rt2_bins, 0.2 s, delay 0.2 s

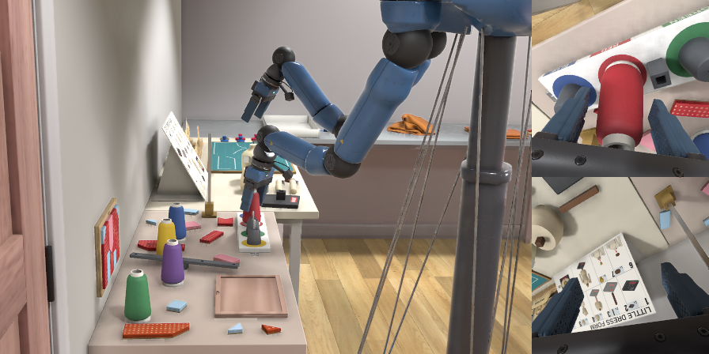R 642 -300 323, 48 -3 -88, 7 100 0, 94. L 559 -80 80, 24 -5 -97, 19 98 0, 72. Base. Camera -121 1815 646, 31 -92 -23, -95 -32 2

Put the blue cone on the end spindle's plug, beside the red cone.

0 128 128 128 128 128 128 0 132 130 155 127 125 128 60 128 128 128
